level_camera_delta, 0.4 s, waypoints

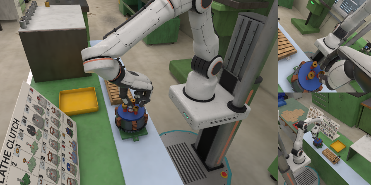R 1 507 618, 6 100 4, 82 -7 57, 17, tips 24 51 175, 33 88 177, 9 92 178, -14 58 85, -31 57 77. Base. Camera 1498, 2 59 81, 100 -4 0

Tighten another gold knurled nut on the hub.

R495498531502392500508t497492502i501501501m500499500r499499507l501499506 B500500500
